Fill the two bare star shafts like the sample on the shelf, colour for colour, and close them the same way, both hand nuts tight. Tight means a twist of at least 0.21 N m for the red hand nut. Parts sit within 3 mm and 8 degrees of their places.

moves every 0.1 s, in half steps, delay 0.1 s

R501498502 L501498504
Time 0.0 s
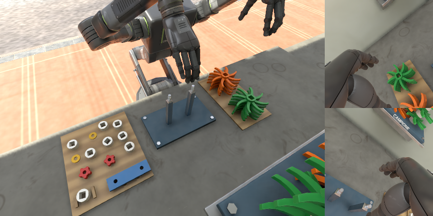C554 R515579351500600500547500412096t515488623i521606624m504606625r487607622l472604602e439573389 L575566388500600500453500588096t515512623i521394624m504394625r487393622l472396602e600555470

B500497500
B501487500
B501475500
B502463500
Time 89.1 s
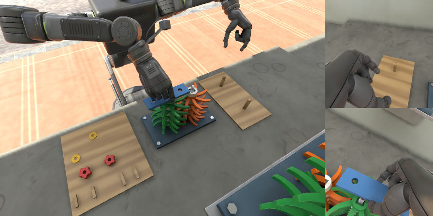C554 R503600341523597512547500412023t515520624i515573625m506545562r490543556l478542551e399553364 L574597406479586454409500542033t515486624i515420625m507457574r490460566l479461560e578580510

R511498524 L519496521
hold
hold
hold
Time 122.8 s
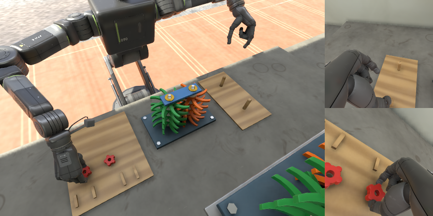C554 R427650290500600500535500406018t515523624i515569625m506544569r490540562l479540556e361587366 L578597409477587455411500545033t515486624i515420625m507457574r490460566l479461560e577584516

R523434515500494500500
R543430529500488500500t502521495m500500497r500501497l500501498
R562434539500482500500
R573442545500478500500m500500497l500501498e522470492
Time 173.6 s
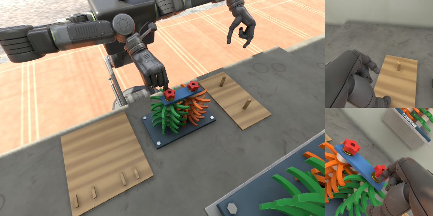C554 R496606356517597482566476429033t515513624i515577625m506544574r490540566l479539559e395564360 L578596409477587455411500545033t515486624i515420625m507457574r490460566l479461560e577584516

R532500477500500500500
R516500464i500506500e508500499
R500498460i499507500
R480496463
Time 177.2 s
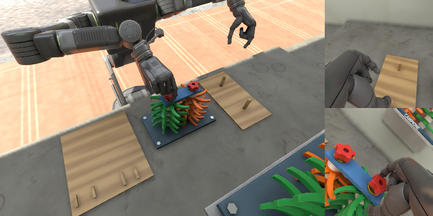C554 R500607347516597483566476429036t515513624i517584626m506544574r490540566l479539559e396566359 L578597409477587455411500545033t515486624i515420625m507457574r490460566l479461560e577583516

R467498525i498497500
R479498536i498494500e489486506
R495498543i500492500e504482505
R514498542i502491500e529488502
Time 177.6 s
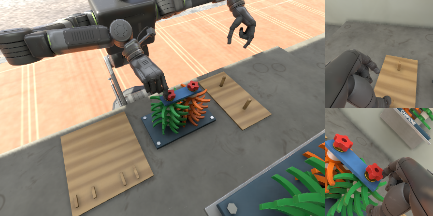C554 R493607350516597482566476428038t515513624i512588625m506544574r490540566l479539559e391566360 L578597409477587455411500545033t515486624i515420625m507457574r490460566l479461560e577583516

R532498535i502492500
R545500522i502497501
R544498498i502501501
R533500479i502504501
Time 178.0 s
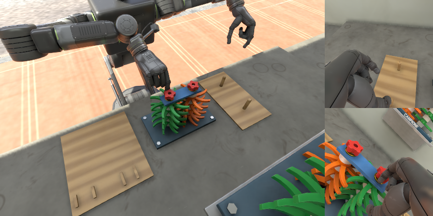C554 R498607356516597482566476428031t515513624i514575625m506544574r490540566l479539559e397564360 L578596410477587455411500545033t515486624i515420625m507457574r490460566l479461560e577584516

R520500467i501506501
R500500461i500507500
R484498459i499507500
R468498467i498506500
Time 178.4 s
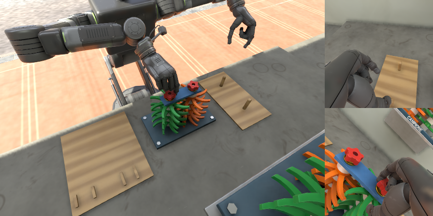C554 R503607351516597483566476429033t515513624i517578626m506544574r490540566l479539559e400565359 L578597410477587455411500545033t515486624i515420625m507457574r490460566l479461560e577584516

R457498482
R456498502i498501500
R462496519i498497499
R474496533i499495500
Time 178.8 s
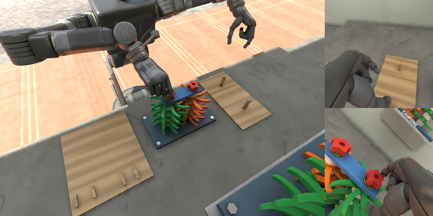C554 R496608346517597482566476429037t515513624i515587626m506544574r490540566l479539559e393566359 L578597409477587455411500545033t515486624i515420625m507457574r490460566l479461560e577584516

R490496540i500494500
R507498542i501493500
R523498538i502493500
R524500529i503496500
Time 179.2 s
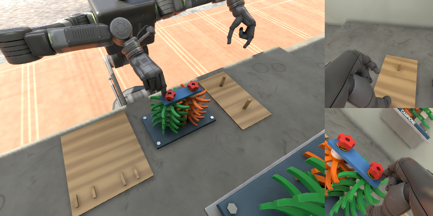C554 R493607352516597482565476428035t515513624i513583625m506544574r490540566l479539559e392565360 L577596409477587455411500545033t515486624i515420625m507457574r490460566l479461560e577584516

hold
hold
Ri501503500
Ri501504501
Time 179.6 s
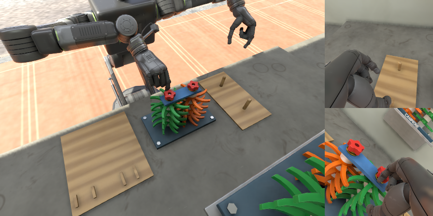C554 R496607356516597482566476429032t515513624i515577625m506544574r490540566l479539559e395565359 L578597410477587455411500545033t515486624i515420625m507457574r490460566l479461560e577584516

R508498499
R525498499i500505500
R534500489i500506500
R532500477i499506500
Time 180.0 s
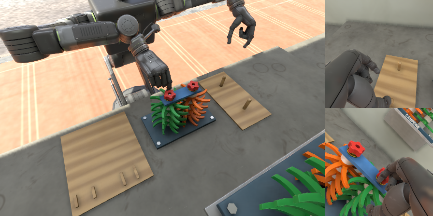C554 R498607356516597482566476429032t515513624i516577626m506544574r490540566l479539559e397565359 L578597410477587455411500545033t515486624i515420625m507457574r490460566l479461560e577584516

R515498466i499506500e511500500
R498498460i499507500e494500500
R479496461
R465498470
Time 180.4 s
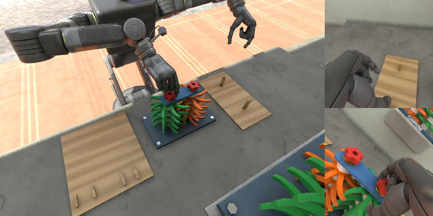C554 R503608350516597483566476429034t515513624i516581625m506544574r490540566l479539559e400565359 L578597410477587455411500545033t515486624i515420625m507457574r490460566l479461560e577583516

R460498485i498502500
R456498504i498498500
R460492509507502506500i498494500
R466482500516502515500i499490500
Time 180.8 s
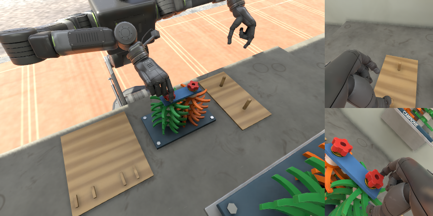C554 R497608347517597482566476429039t515513624i515591625m506544574r490540566l479539559e393566359 L578597409477587455411500545033t515486624i515420625m507457574r490460566l479461560e577583516

R489478487523500521500i501488500
R519484471523498521500
R535494469517494517500i501499500
R530498482507490508500
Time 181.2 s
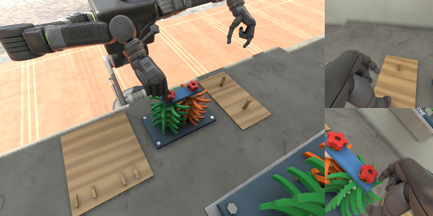C554 R494605344504600496568495427034t515513624i514580625m506544574r490540566l479539559e396563360 L578596410477587455411500545033t515486624i515420625m507457574r490460566l479461560e577584516

R523498498501484502500
R523496504499478498500i500501500
R523496504499478498500
R522498502499482498500
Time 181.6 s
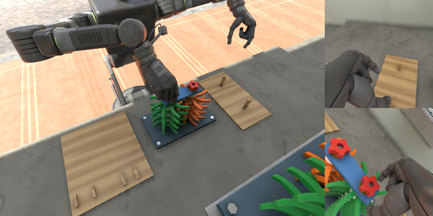C554 R501605342500600500576500435034t515513624i515581625m506544574r490540566l479539559e403564359 L578597409477587455411500545033t515486624i515420625m507457574r490460566l479461560e577583516

R515500501500488500500
hold
hold
hold
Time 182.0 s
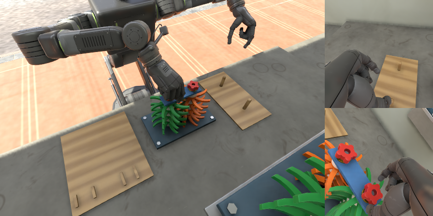C554 R504605343500600500582500443034t515513624i515581625m506544574r490540566l479539559e405566359 L578597409477587455411500545033t515486624i515420625m507457574r490460566l479461560e577584516

hold
R491498505499528498500t500502500i500498500
R488498509499556498500t501505500i501494500
R490498508500568500500t500502500i500498500e530458518
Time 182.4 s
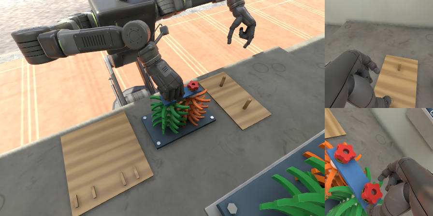C554 R504605343500600500577500436034t515513624i515581625m506544574r490540566l479539559e405565359 L578597409477587455411500545033t515486624i515420625m507457574r490460566l479461560e577584516

R493498505500564500500t500507500i500493500e537464518
R496498501498542501500t500501500i500499500e530484510
Rt500504500i500496500
Rt500504500i500496500
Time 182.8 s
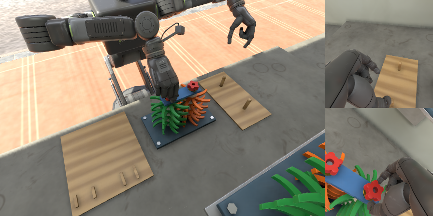C554 R503605344500600499544499410025t515519624i515575625m506544574r490540566l479539559e411559362 L578597410477587455411500545033t515486624i515420625m507457574r490460566l479461560e577584516

hold
R497496503t500504500i500496500
Rt500504500i500496500
Rt500504500i500496500
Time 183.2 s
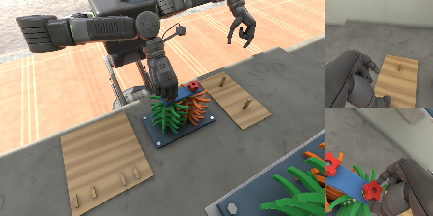C554 R503605344500600499544499410019t515522624i515571625m506544574r490540566l479539559e412559362 L578597409477587455411500545033t515486624i515420625m507457574r490460566l479461560e577584516

Rt500504500i500496500
Rt500499500i500496500
Rt500503499i500497499
Rt502517496i502485496m500500498r500500498l500500499
Rt502521494i503481494m500500497r500500497l501500497
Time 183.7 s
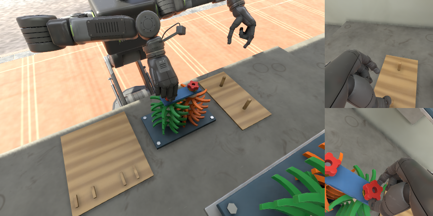C554 R503605344500600499544499410015t515525624i515567625m506544574r490540566l479539559e412558362 L578597409477587455411500545033t515486624i515420625m507457574r490460566l479461560e577584516

Rm500500497r500500497
Rt502519494i503482494m500500497r500500497l501501497
Rt502523493i503477492m500500497r500500497
Rt503527490i504473489m500500497r500500497l500500498
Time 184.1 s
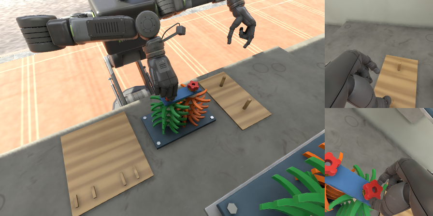C554 R502605344500600499544499410011t515528624i516565625m506544570r490540562l479539556e412559362 L578597409477587455411500545033t515486624i515420625m507457574r490460566l479461560e577584516

Rt503526491i505475490m500500497r500500497l500500498
R498498501502504499500t503521493i503480493m500500497l500501498
R500498504502520499500t504525491i500476490m500500497r500501498l500501498
R500498506500540500500t506529489i501472488m500500497l500501498
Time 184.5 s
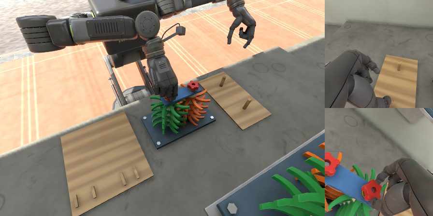C554 R502605344500600500543500409011t513528624i520565625m507544566r490540559l479540553e412558362 L578597409477587455411500545033t515486624i515420625m507457574r490460566l479461560e577584516

R498498505500552500500t507525492i502476491r500501498
R495498504500554500500t509529489i505472488m500501498l500501499
R495498504500554500500t510533487i506469486r499501499
R498498505500554500500t510536484i505465483r499502499
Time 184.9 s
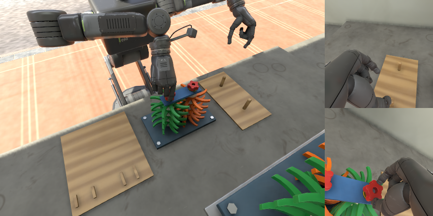C554 R502605344500600500511500401010t511529624i517565625m507544563r491541557l478541551e420556365 L578597410477587455411500545033t515486624i515420625m507457574r490460566l479461560e577584516

R498498505500554500500t511540481i507462480
R497498503500554500500
R497498503500556500500i508462480
R497498503500554500500e554492529
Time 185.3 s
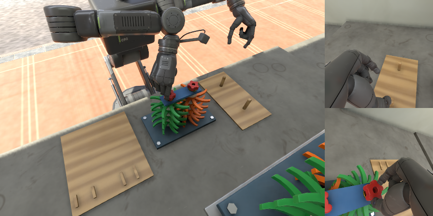C554 R503605345500600500473500404010t512529624i515565625m507545563r490543556l478542551e430555369 L578597409477587455411500545033t515486624i515420625m507457574r490460566l479461560e577584516

R497498503500554500500
R498498505500554500500
R499498503501552502500
R499498503501550502500
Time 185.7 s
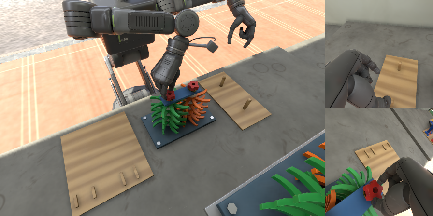C554 R503605345500600500438500422010t512529624i516565625m507545563r490543556l478542551e440555374 L578597410477587455411500545033t515486624i515420625m507457574r490460566l479461560e577583516

R497498503500532500500
Rt513539481i507463481
R496498501500502500500
hold
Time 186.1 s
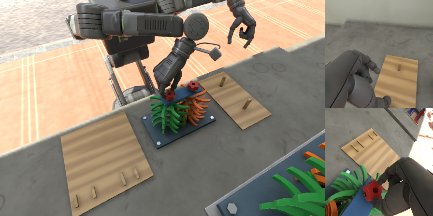C554 R503605346500600500421499438010t511529624i516565625m507545563r490543556l478542551e446558376 L578597409477587455411500545033t515486624i515420625m507457574r490460566l479461560e577583516

hold
R496498501500496500500t510531487i505471487
R496498501499492498500t503511497i501489497
Rt500499500i501500500
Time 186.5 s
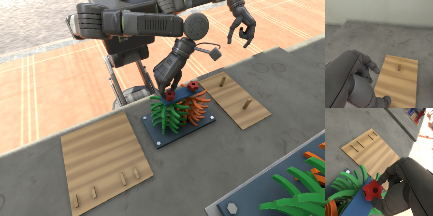C554 R503605346499600500422499437010t512529624i515565625m507545563r490543556l478542551e445558376 L578597409477587455411500545033t515486624i515420625m507457574r490460566l479461560e577583516

R496498501500492500500i501500500
R497498499500462500500i501501500
R497498497500428500500t499500500i500501500e442466483
R494498496500410500500t499496500i500503500m500500501
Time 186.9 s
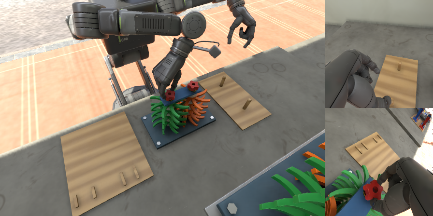C554 R503605346500600500431499427014t512527624i516568625m507545563r490543556l478542551e442556375 L578597410477587455411500545033t515486624i515420625m507457574r490460566l479461560e577583516

R494498496500408500500t500489500i500510500m500499505r500499502l500500503
R498498494501408497500t501488499i501514499m500498507r500498506l500499504
R500498494501408497500t502490499i500512499m500498507r500499504l501498506
R499498496500408500500t502497500i500503500m500500506r500497504l500499503
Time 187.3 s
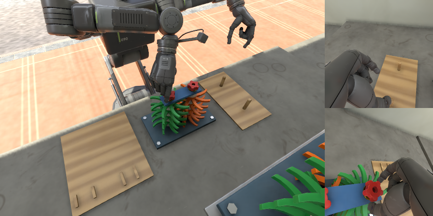C554 R502605345500600500491500400030t513516624i515578625m507544567r490542559l478541554e425552369 L578597409477587455411500545033t515486624i515420625m507457574r490460566l479461560e577583516

R497496499500414500500t501506501i499496501m500501505r500499506l501499504
R497496499499444498500i500494501
Rt500506500i500495500r500501503
Rt500504500i500495500
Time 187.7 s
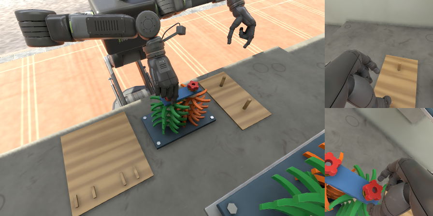C554 R503605344500600500546500411030t515517625i515580626m507544574r490540565l479540559e411556363 L578597409477587455411500545033t515486624i515420625m507457574r490460566l479461560e577583516

Rt500503500i500495500
Rt500504500i500495500
R496498500500500500500t500504500i500494500
Rt500505500i500494500
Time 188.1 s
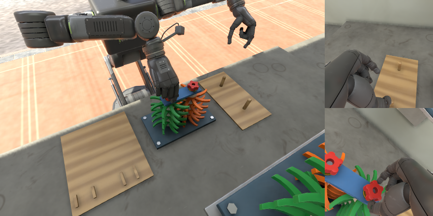C554 R503605344500600500547500412023t515521625i515573626m507544574r490540566l479539559e411556363 L578597410477587455411500545033t515486624i515420625m507457574r490460566l479461560e577583516

Rt500499500i500494500
Ri500494500
Ri500494500
Rt501509498i501492498
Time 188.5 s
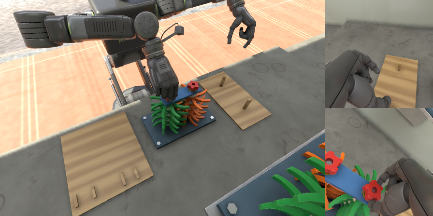C554 R503605344500600500547500412018t514521625i515566626m507544574r490540566l479539559e411556363 L578597409477587455411500545033t515486624i515420625m507457574r490460566l479461560e577583516

Rt502521495i503483494m500500497r500500497l500500498
Rt502522494i503481492
R497496503t503523493i503478491m500500497r500500497l501500497
Rt504526491i504474489m500500497r500500497
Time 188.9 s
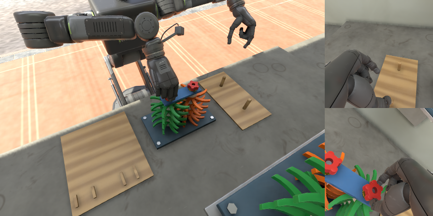C554 R503605344500600500547500412012t513527624i516564625m507544572r490540564l479540557e411556363 L578597409477587455411500545033t515486624i515420625m507457574r490460566l479461560e577583516

Rt505530489i505470487m500500497r500500497l501501498
Rt506533487i506467484m500500497r500500497l500500498
R499496503500504500500t506536484i506463480m500500497r500500497l500500498
R500496504500520500500t506538483i506462479m500500497l500500498
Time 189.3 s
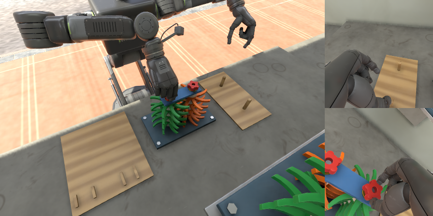C554 R502605344500600500547500412011t514528623i517564625m507544568r490540560l479540555e410556363 L578597409477587455411500545033t515486624i515420625m507457574r490460566l479461560e577583516

R497496503500538500500m500500497r500501497l500501498
R495496504500548500500t509537483m500500497l500501498
R495496504500550500500
R495496504500550500500t512537483m500501498r500501499l500501499
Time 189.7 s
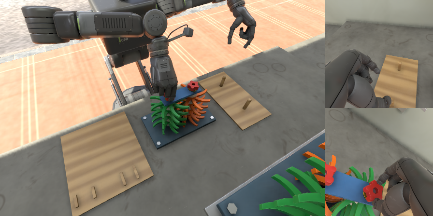C554 R503605344500600500522500402010t509529623i516564625m507544564r490541557l478541552e416554365 L578597409477587455411500545033t515486624i515420625m507457574r490460566l479461560e577584516

R495496504500552500500
R496496506500552500500
R496496506500550500500t514537483i507463480r499502499
R496496506500550500500
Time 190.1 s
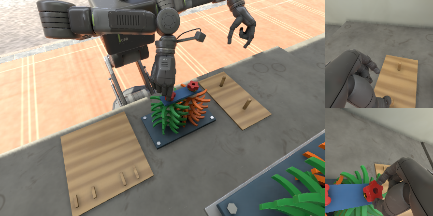C554 R503605344500600500486500401010t509529623i516564625m507545563r490542556l478542551e425553368 L578597409477587455411500545033t515486624i515420625m507457574r490460566l479461560e577583516

R496496506500552500500
R496496506500552500500
R496496506500548500500
R498496505501532502500t516537482
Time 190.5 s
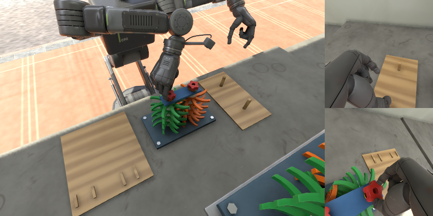C554 R503605345500600499453499412010t509529623i516564625m507545563r490543556l478542551e434553372 L578597409477587455411500545033t515486624i515420625m507457574r490460566l479461560e577583516

hold
hold
hold
R497496503502518499500e518498513
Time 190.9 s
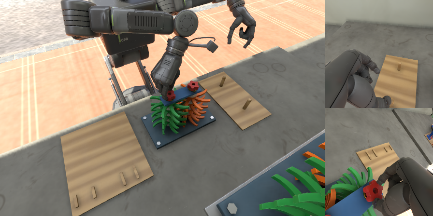C554 R503605345499600499445499416010t509529623i516564625m507545563r490543556l478542551e438554373 L578597409477587455411500545033t515486624i515420625m507457574r490460566l479461560e577583516

R498496505501534497500e531508514
R498496507500542500500t518537482e539532507
R498496507500544500500
R497496510502544499500t523537482e540506526
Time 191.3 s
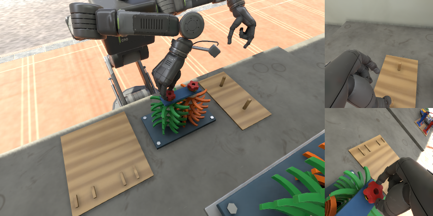C554 R503605345500600499428499430009t504530622i518564625m507545563r490543556l478542551e442556375 L578597409477587455411500545033t515486624i515420625m507457574r490460566l479461560e577584516

R497496510502542499500e543488539
R498494511503528501500
R498494511503514501500t518537484i504461479
hold
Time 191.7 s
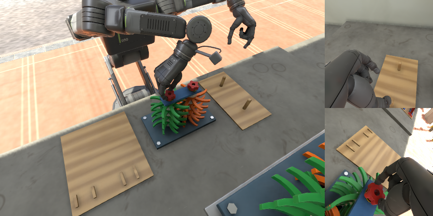C554 R503605344499600499415499447006t500533621i519562625m507545563r490543556l478542551e448556380 L578597409477587455411500545033t515486624i515420625m507457574r490460566l479461560e577584516

hold
R494496513504488499500t516527491i502467484
R493496511504474499500t506509498i500488496e478498483
R493496511504482500500t499499500i500500499e484506487
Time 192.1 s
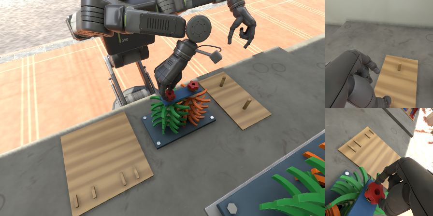C554 R503605345500600498419499442006t500533621i519563625m507545563r490543556l478542551e448555379 L578597409477587455411500545033t515486624i515420625m507457574r490460566l479461560e577584516

R495496510503494501500t498499499i500501500e500508496
Rt498499499
R493494505t499498499i499499499
R484472504502496499500t502493501i499502499m500499502r500499501l500499501e487496494
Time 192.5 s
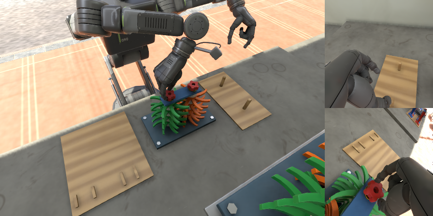C554 R503605345500600499422499437010t499532620i521568626m507545563r490543556l478542551e446556378 L578597410477587455411500545033t515486624i515420625m507457574r490460566l479461560e577584516

R475448503501490497500t508486503i498511500m500499505r500499502l500500503e474480493
R460450500499480496500t511483503i497517499m500498507r500498506l500499504e447454495
R445468497499470496500t511488502i496511500m500499507r500499504e422442493
R438478495500466494500t508494501i497503500m499500506l501497504e408450488
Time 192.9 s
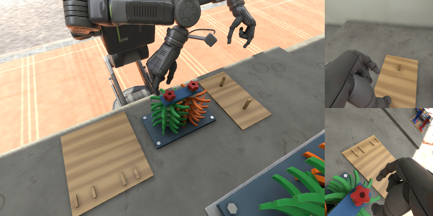C554 R498597346501600498430500429031t508516623i518582625m507543569r490541560l478541555e439550376 L578597410477586455411500545033t515486624i515420625m507457574r490460566l479461560e577584516

R438480495500464494500i498497500r500498503l501498503e404466485
R441484497498464494500i499498500r500498503l501499503e405468493
R441482497498464494500t501500500m500500501r500499503e408468500
R440480499498466494500
